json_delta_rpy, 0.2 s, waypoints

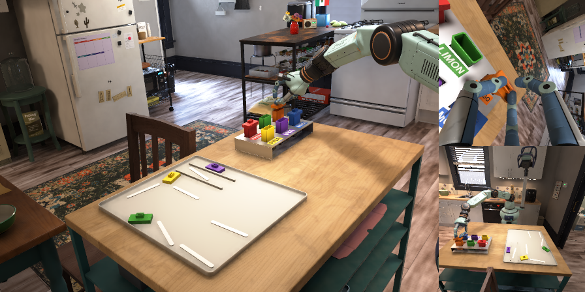R 775 -344 141, 76 4 -65, 37 -85 38, 19, tips 0 -18 146, 13 7 145, -17 10 146. Base. Camera -38 828 574, 64 -65 -40, -73 -68 -6

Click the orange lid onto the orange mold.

{"arm": {"position": {"x": 1.0, "y": -0.3, "z": -7.4}, "rotation": {"roll": 0.4, "pitch": -0.4, "yaw": 0.0}, "grip": 0.11, "thumb": {"thumb_x": 0.0, "thumb_y": 2.7, "thumb_z": -1.1}, "index": {"index_x": 0.2, "index_y": 0.0, "index_z": -0.3}, "middle": {"middle_x": 2.0, "middle_y": -3.0, "middle_z": -1.3}}, "base": {"forward": -0.1, "left": 0.1, "turn_left": 0.0}}
